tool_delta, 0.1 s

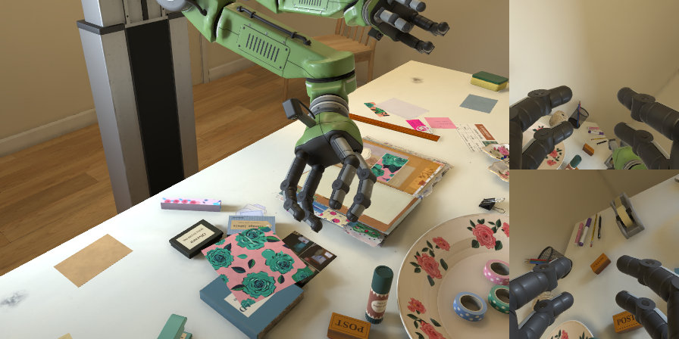R 93 347 448, -12 40 -91, -71 60 36, 40, tips 18 -28 147, 18 28 146, -18 28 146, -18 -28 146. L 276 183 732, 19 -8 -98, -81 -58 -11, 39, tips 18 28 147, 18 -28 147, -18 -28 147, -18 28 147. Camera 541, 0 53 85, 100 0 0

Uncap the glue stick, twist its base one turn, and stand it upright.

R484482482521494461501t500500500i500500500m500500500r500500500 L505507504482479534500t500500500i500500500m500500500r500500500
